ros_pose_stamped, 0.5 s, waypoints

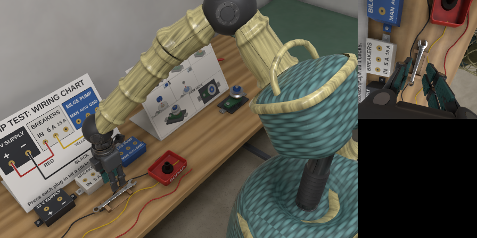R 583 194 945, -1 -1 -100, -100 -8 1, 36. Base. Camera -140 439 1874, 59 -42 -69, -63 -78 -6
pose: {position: {x: 0.5825, y: 0.1942, z: 0.9446}, orientation: {x: 0.733, y: -0.680, z: 0.001, w: 0.005}}
gripper: {position: 0.0363}
base: {forward: 0.0000, left: 0.0000, turn_left: 0.000}

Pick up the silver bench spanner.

pose: {position: {x: 0.5831, y: 0.2029, z: 0.9142}, orientation: {x: 0.733, y: -0.680, z: -0.001, w: 0.002}}
